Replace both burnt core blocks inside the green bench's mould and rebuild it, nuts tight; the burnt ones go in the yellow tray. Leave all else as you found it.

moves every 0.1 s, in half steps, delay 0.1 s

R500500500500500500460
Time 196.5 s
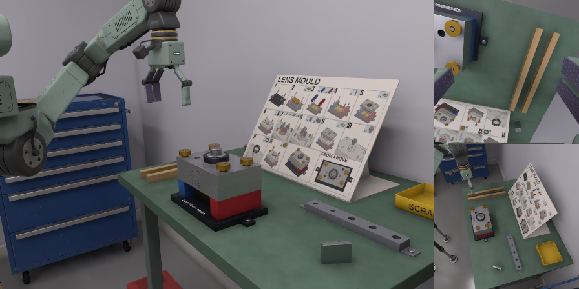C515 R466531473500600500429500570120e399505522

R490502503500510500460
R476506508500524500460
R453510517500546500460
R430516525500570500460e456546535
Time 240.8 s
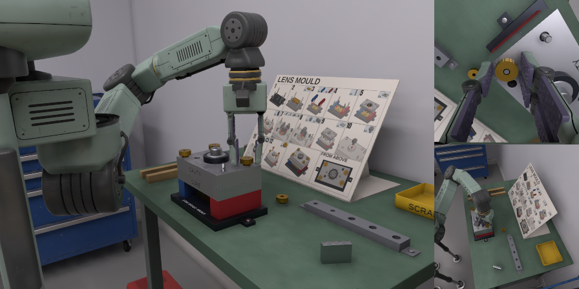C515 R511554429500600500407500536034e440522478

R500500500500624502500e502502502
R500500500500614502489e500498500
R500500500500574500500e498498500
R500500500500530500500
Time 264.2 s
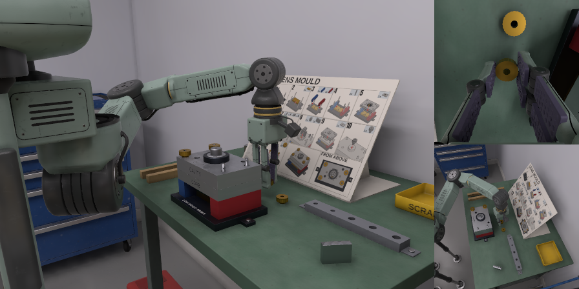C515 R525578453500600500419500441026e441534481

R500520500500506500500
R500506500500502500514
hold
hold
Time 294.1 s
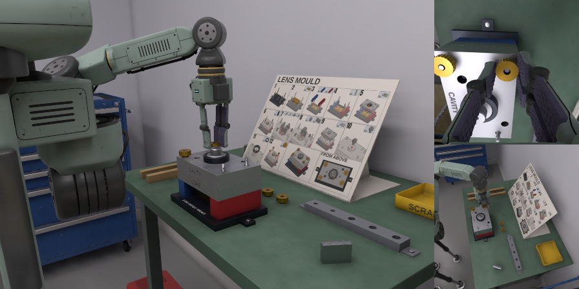C515 R493552460500600500568500573026e406515468

R500496500500424500500e504504504
R500502500500470500500
hold
R500500500
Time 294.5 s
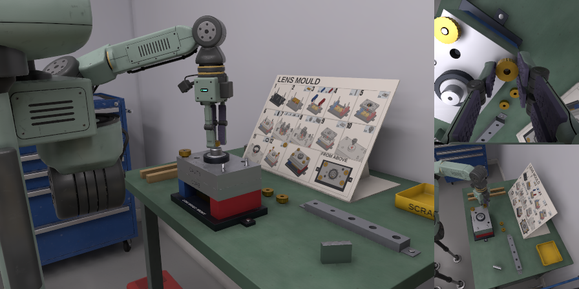C515 R493552460500600500539500592026e407515468

R500496500500502500500
R500480500500512500500
R502464500500528500500
R518466503500560500500e528488504
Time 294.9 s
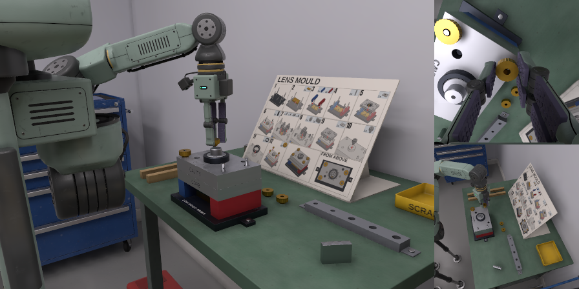C515 R494548461500600500548500588026e408515469

R536478505500592502500e549500518
R553488508500610502500
R559496510500614500500e568518529
R559504510500614498500e559508518
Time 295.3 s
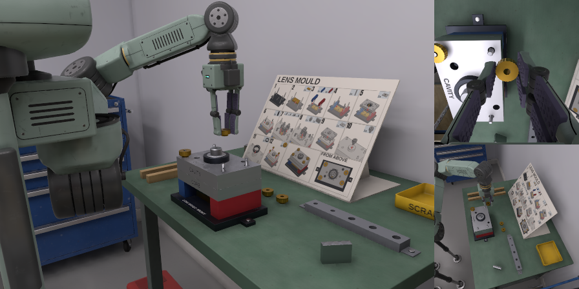C515 R503545462499600499594501534026e420517474

R555506508500614498500e549502510
R547516507500614498500e539504509
R539524507502614498500e533512510
R530532504500614498500e521512509
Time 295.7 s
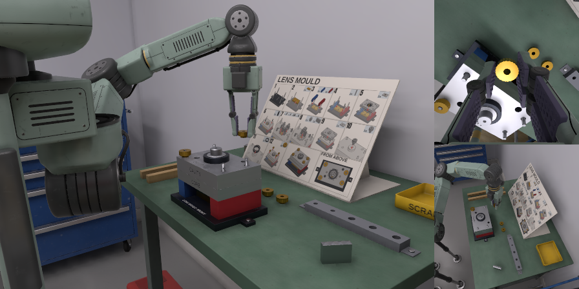C515 R513548464500600500589500454026e430518476

R522540502500614498500e515520509
R514550503500614500500e505518508
R510558501500616500500e499522508
R506558500500614500500e497528510
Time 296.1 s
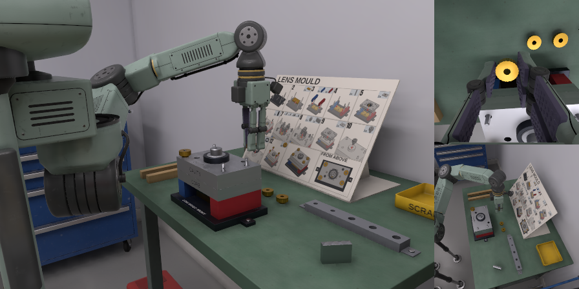C515 R517558464499600500527500404026e432522478

R502562500498616498500e490522507
R502560502498612500500e493528509
R502562502500614500500e492522507
R502558500500602498500e494526506
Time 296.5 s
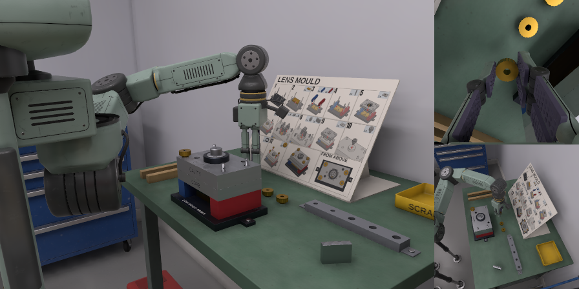C515 R518571464500600500447500415026e431528479

R500552500500588500500
R500544500500558500500
R502534500500524500500
R500518500500506500500
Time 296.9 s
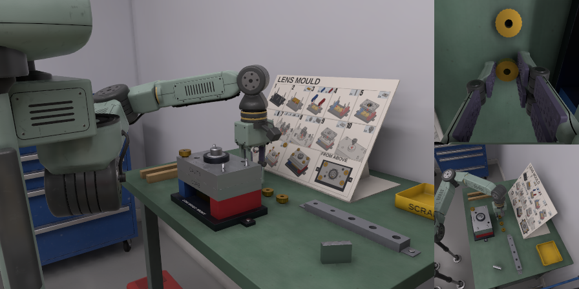C515 R518581464500600500416500445026e430534481

R500506500500502500514
hold
hold
hold
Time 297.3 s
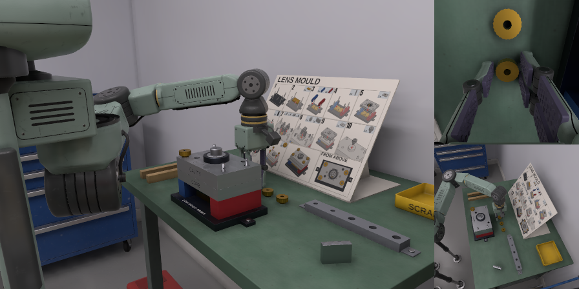C515 R518582464500600500416500446040e430534481

hold
hold
R500482500500502500500
R500460500500510500500
R498436500500534500500e499460490
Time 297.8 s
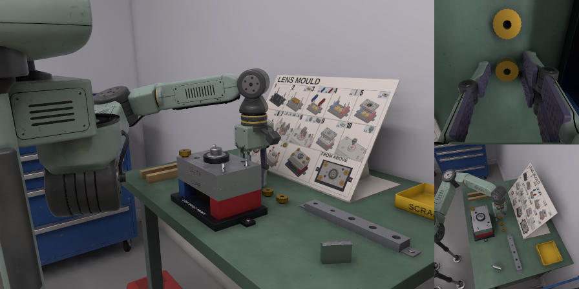C515 R518579464500600500415500447040e430533481

R496418498500558500500e499448486
R496400498500580500500e507456487
R492390497498594500500e507454485
R477398492498602500500e495460484
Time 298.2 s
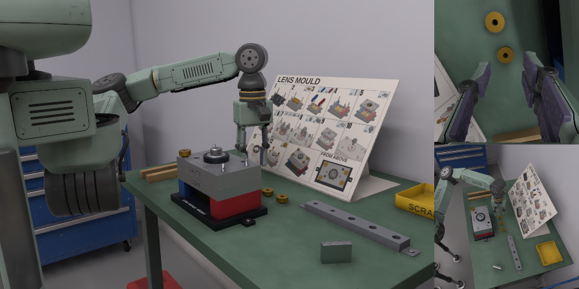C515 R517561464500600500400500491040e431523478

R455420485500602500500e473466484
R428450475500602502500e445482484
R405474467500602502500e416488478
R393492462498600502500e400500473
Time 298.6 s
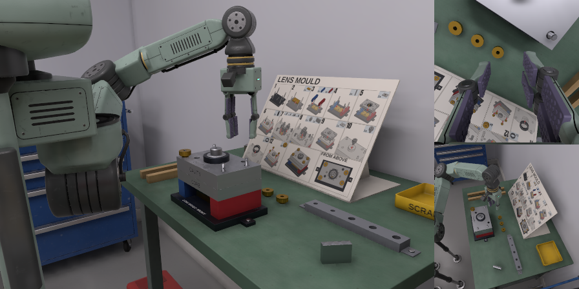C515 R506546460500600500420500560040e420518474

R385498460498602502500e393506468
R393504462498596502500e406526475
R405510467498588502500e420538480
R436524479498568502500e451546494
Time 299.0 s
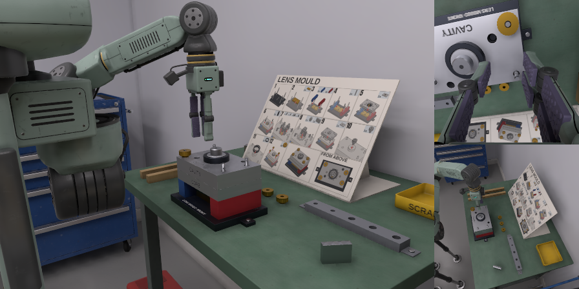C515 R483546452501600501478499598040e400522469

R465536489498548502500e476548506
R488538495498524502500e488530505
R498532498e488510497
R500518500e492498495
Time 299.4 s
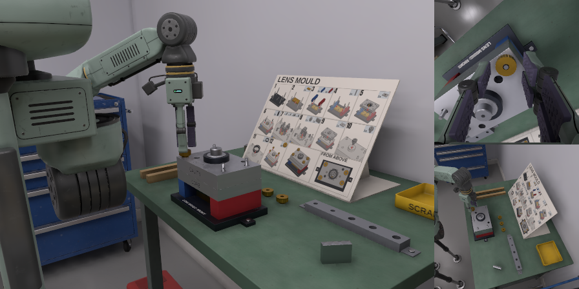C515 R477553450500600500508500600040e396529469

R500506500500500500500
hold
hold
R500500500500500500481
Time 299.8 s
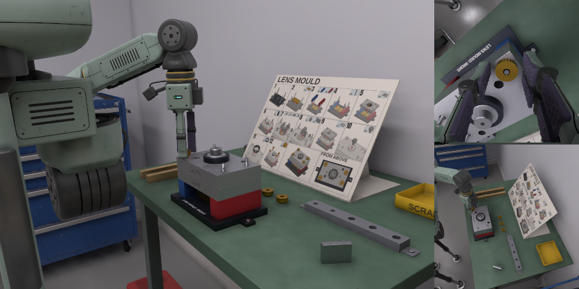C515 R477554450500600500508500600040e396529468

hold
hold
hold
hold
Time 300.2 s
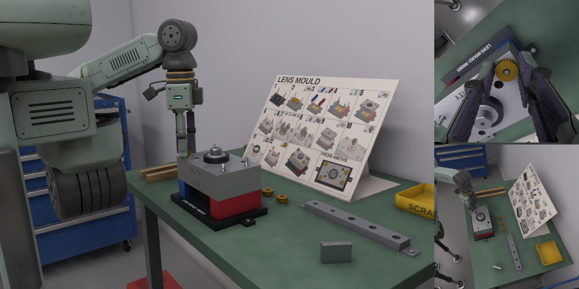C515 R477554450500600500508500600026e396529468

hold
hold
R500500500500500500492
R500500500500492500500
R500500502500454500500
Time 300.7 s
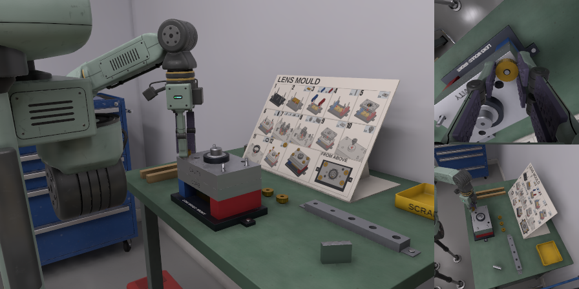C515 R477554450500600500507500600026e396529468

R500500502500410500500e469440456
R500500502500386500500
R500500502500382500500e477444456
R500500502500384502500e490470477
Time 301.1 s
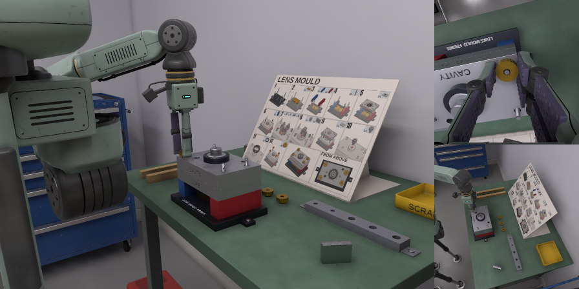C515 R477554450500600500448500585026e390517459

R500500502500382502500e497488492
R500500502502382502500e502500502
R500500502502384502500e502504504
R500500500502384502500e502504504
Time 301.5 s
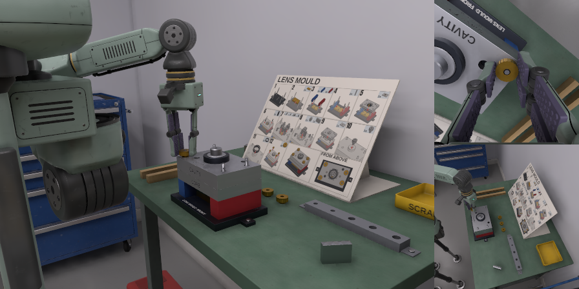C515 R477554450500600500401500517026e390516459

R500500500500384500500e498496496
R500500500500382500500e498492494
R500500500500384500500e500496498
R498500500500384502500e502504504
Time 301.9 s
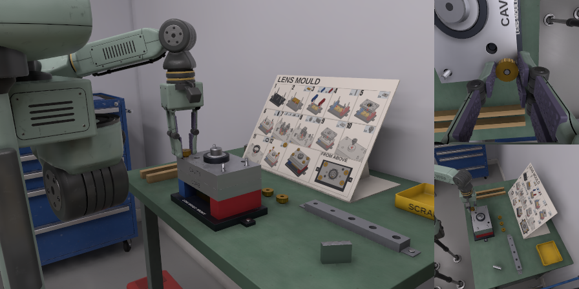C515 R477554450500600500422500438026e389515458

R500500500500384502500e502506506
R500500500500382500500e500498498
R500500500500382500500e498494496
R500500500500382500500e500498498
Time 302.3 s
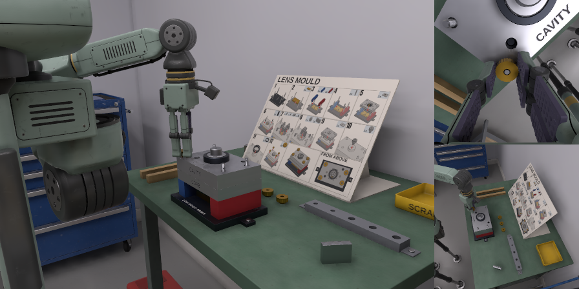C515 R477554450500600500494500400026e389515458

R500500500500384500500e502504502
R500500500500382500500e502506504
R500500500500386500500e502504504
R500500500500386502500e502496500
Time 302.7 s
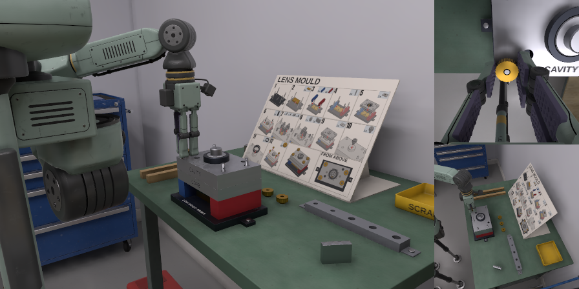C515 R477554450500600500570500429026e389516458

R500500500500384502500e502494498
R500500500500382502500e502498500
R500500500502384502500e502502504
R500500500502384502500e502498500
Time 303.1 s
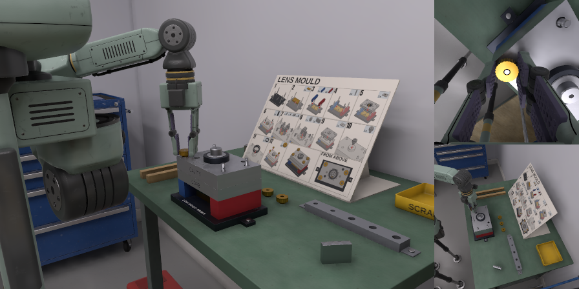C515 R477554450500600500600500504026e389516458

R500500500500382502500e502494498
R500500500500382500500e500494496
R500500500500390500500e500494496
R500500500500428500500
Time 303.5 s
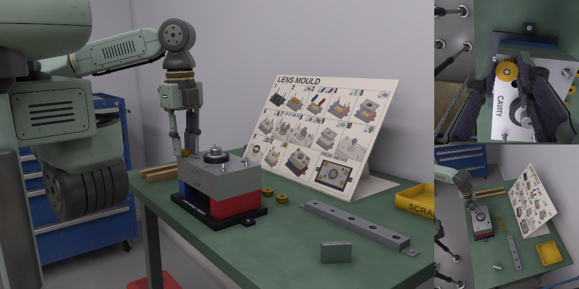C515 R477554450500600500565500576026e389515458

Re502496498
hold
hold
R500500502500500500510
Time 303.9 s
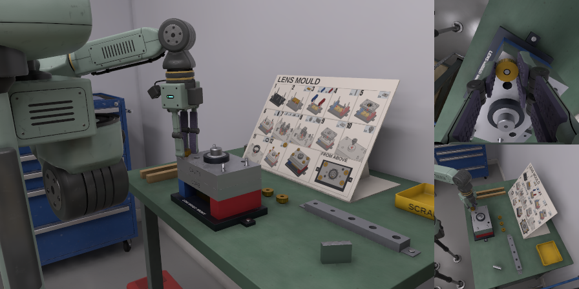C515 R477554450500600500546500589026e389515457

R500500502500500500508
hold
hold
R500500498500508500500
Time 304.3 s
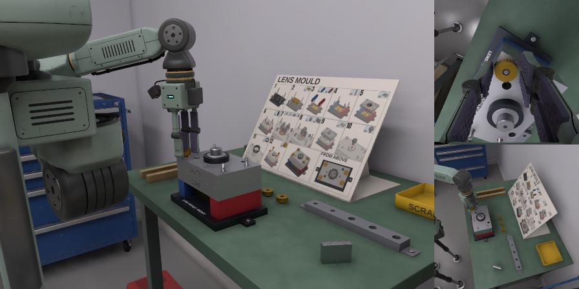C515 R477554450500600500546500589034e389515457

R500500498500550500500e509518515
R500500500500596500500e516532527
R502500502500622500500e519542535
R500500500500624500500e511524519
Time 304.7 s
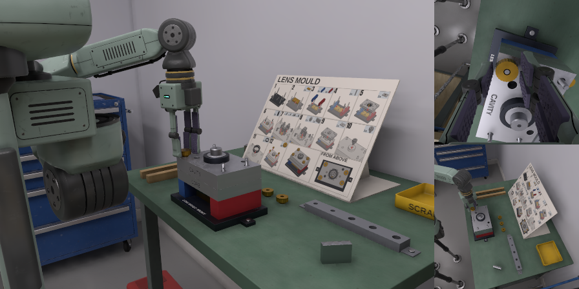C515 R477554450500600500581500559034e391521462

R500500500500622500500e504506506
R500500500500624500500e500496498
R500500500500628500500e502502502
R500500500500626500500e500496498
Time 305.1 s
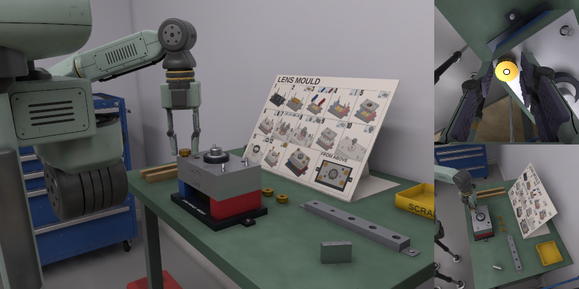C515 R477554450500600500597500475034e392522463

R500500500500626500500e500500500
R500500500500626500500e500496498
R500500500500626500500e500502502
R500500500500624500500e498498498
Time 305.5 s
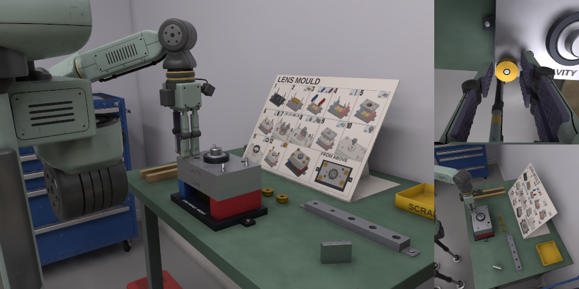C515 R477554450500600500539500408034e392521463

R500500500500624500500e500502500
R500500500498626500500e498498498
R500500500498626500500e500502502
R500500500500622500500e498498498
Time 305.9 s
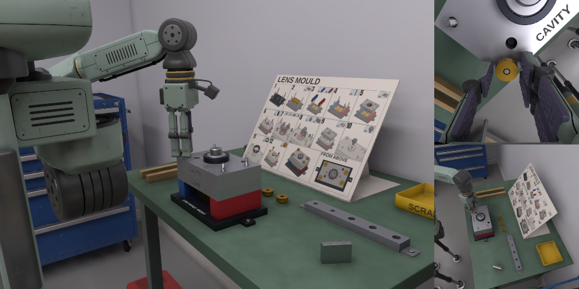C515 R477554450500600500452500412034e392521463

R500500500500622500500e500500500
R500500500500626500500e498496498
R500500500500624500500e500502502
R500500500500624500500e498498498
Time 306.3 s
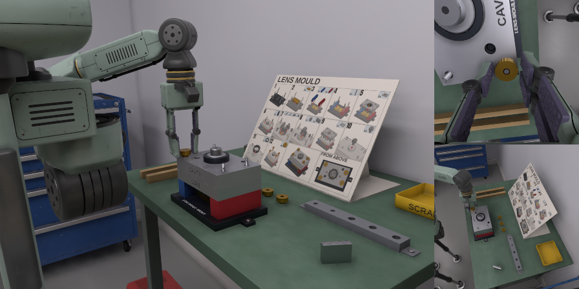C515 R477554450500600500402500482034e392521463

R500500500498626500500e500502500
R500500500498616500489e500500500
R500500500500574500500e500498498
R500500500500528500500
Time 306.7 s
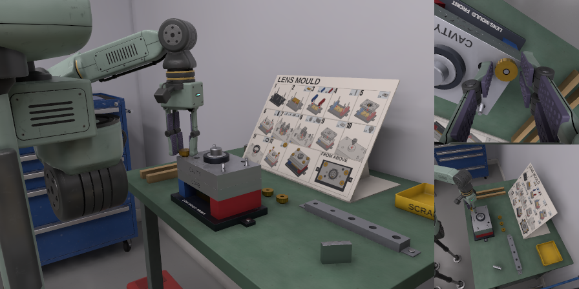C515 R477554450500600500421500562031e392521463

hold
R500500500500500500494
hold
R500500500500492500500
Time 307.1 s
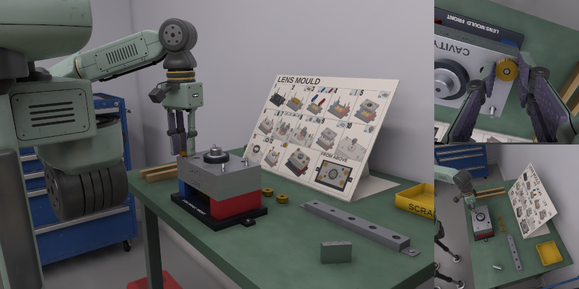C515 R477554450500600500425500566026e392521463

R500500500500450500500e484466473
R500500500500404500500e484458467
R500500500500380500500e488472477
R500500500500378500500e500496496
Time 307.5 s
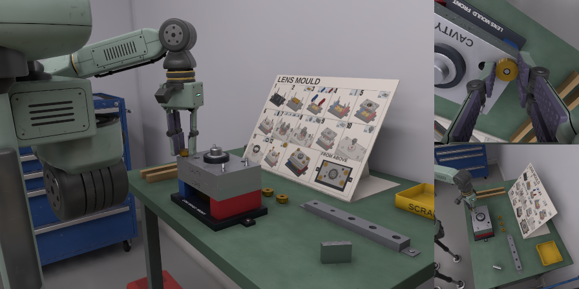C515 R477554450500600500403500526026e390515458

R500500500500376500500e500500500
R500500500500374502500e502502504
R500500500500372502500e502498500
R500500500500374500500e502502502
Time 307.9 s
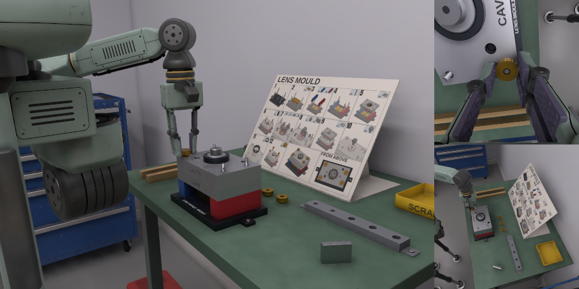C515 R477554450500600500420500440026e390515458

R500500500500376500500e500498498
R500500500500376500500e500500500
R500500500500374500500e500498498
R500500500500374500500e502502502
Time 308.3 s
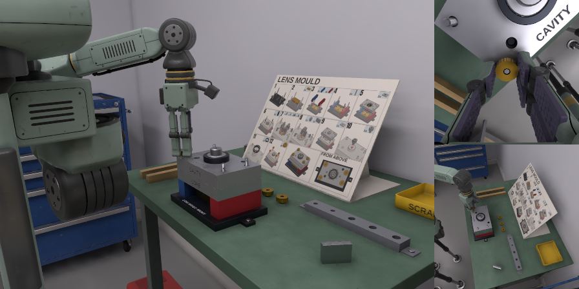C515 R477554450500600500496500400026e389515458

R500500500500374500500e502498498
R500500500500374502500e502500502
R500500500500374502500e502498500
R500500500502376502500e502500502
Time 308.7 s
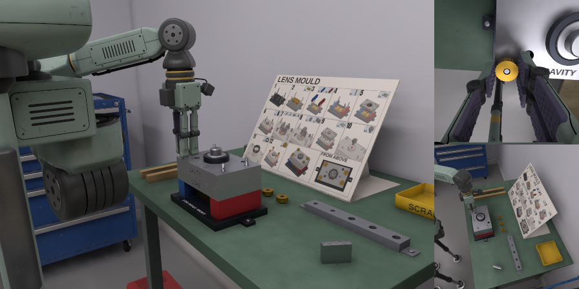C515 R477554450500600499576500435026e389515458

R500500500502374502500e500496498
R500500500502376500500e502498500
R500500500500376500500e502504504
R500500502500374500500e502502502
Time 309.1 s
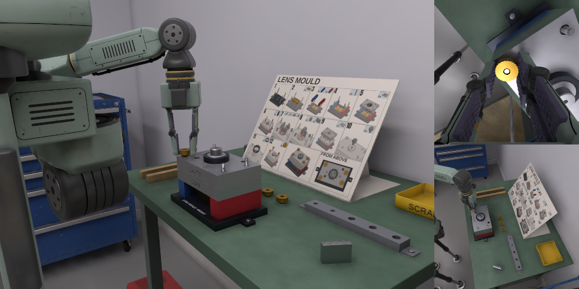C515 R477554450500600500598500520026e389516458

R500500502500376500500e502498498
R500500502500386502500e502500502
R500500502500424502500e504502504
R500500502500470500500
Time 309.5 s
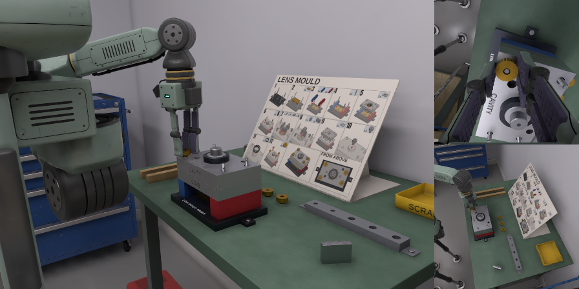C515 R477554450500600500551500586026e390516458

hold
hold
R500500502500502500510
R500500502500502500508
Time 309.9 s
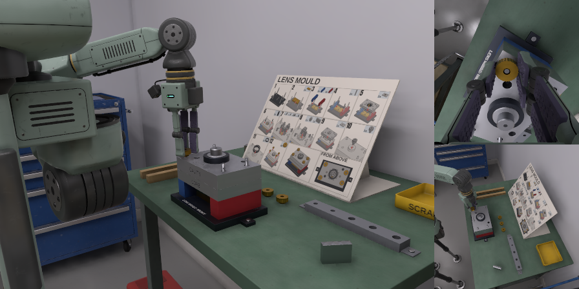C515 R477554450500600500546500589026e390516458

hold
hold
R500500498500508500500
R500500498500550500500e505506508
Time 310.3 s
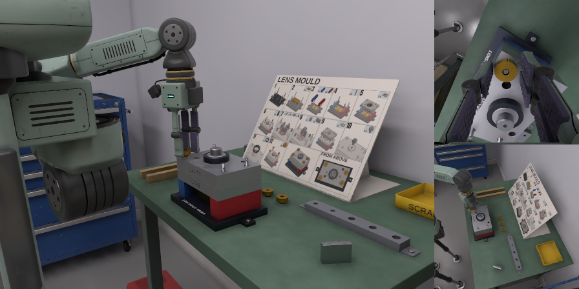C515 R477554450500600500547500588034e390516459

R500500500500596500500
R500500500500620500500e516532527
R500502500500622500500e509516511
R500500500500622500500e502500500
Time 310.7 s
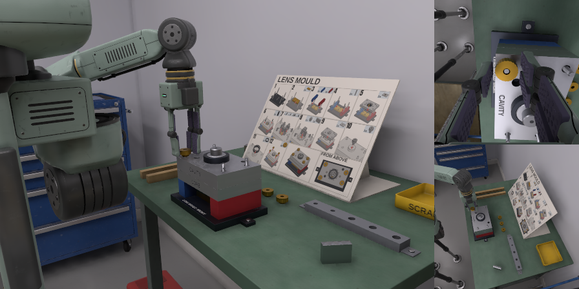C515 R477554450500600500592500540034e392521463

R500498500500626500500e500498500
R500500500500624500500e500498500
R500500500500626500500e500498500
R500500500500624500500e500500500
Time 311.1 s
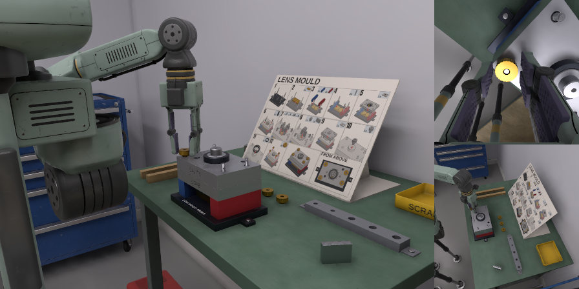C515 R477553450500600500588500453034e392521463

R500500500500624500500e500500500
R500500500500626500500e500500500
R500500500500624500500e500500500
R500500500498624500500e498500500
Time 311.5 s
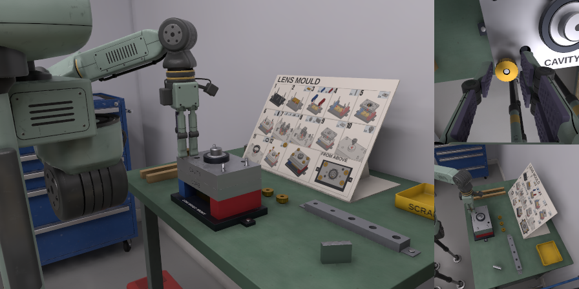C515 R477553450500600500517500402034e392521463

R500500500498624500500e498500500
R500500500500624500500e498498498
R500500500500624500500e500500500
R500500500500624500500e500500500
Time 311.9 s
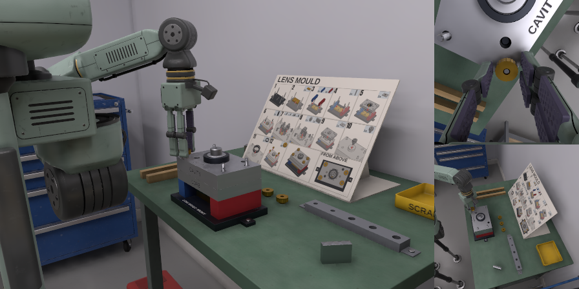C515 R477553450500600500434500425034e392521463

R500500500498624500500e500504502
R500500500500624500500e500504502
R500500500500624500500e500500500
R500500500500624500500e500502502
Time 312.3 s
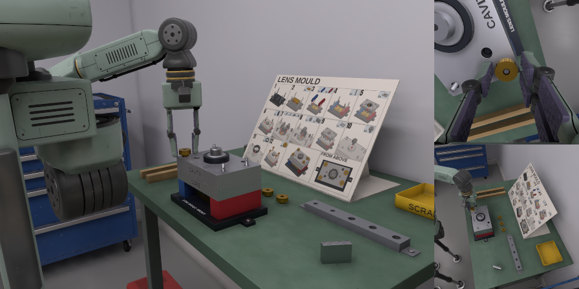C515 R477553450500600500400500505034e392522463

R500500500498616500489e498494496
R500500500500576500500e495490492
R500500500500528500500
hold
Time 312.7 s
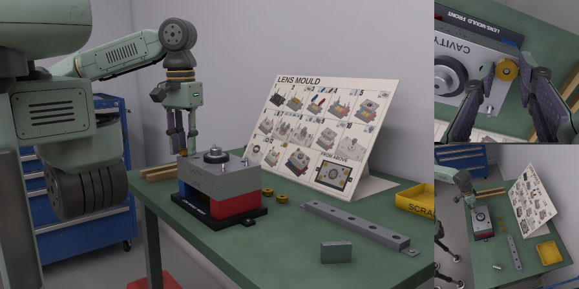C515 R477553450500600500424500566027e392521462

R498500500500500500494
hold
R498500500500492500500
R500500500500450500500e486464471
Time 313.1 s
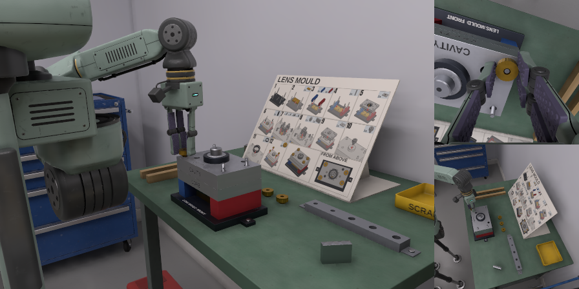C515 R477553450500600500425500566026e392520462

R500500500500404500500e486460469
R498500500500378500500e493486486
R498500500500374500500e500498498
R498500500500374500500e502500500
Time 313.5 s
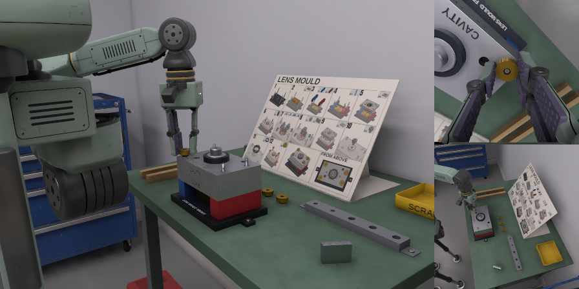C515 R477553450500600500400500504026e390516458

R500500500500374500500e500496498
R500500500500376500500e502502502
R500500500500376500500e500498498
R500500500500376500500e500502500
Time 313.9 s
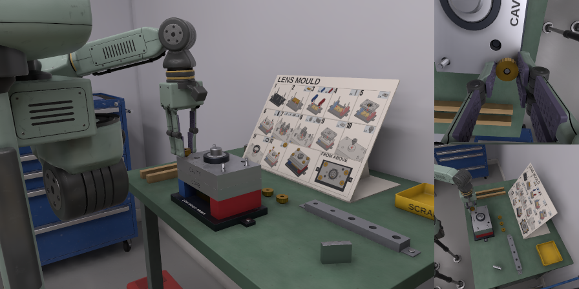C515 R477553450500600500435500424026e390515458

R500500500500376500500e500498498
R500500500500374500500e502502502
R500500500500376500500e500498500
R500500500500372500500e500500500
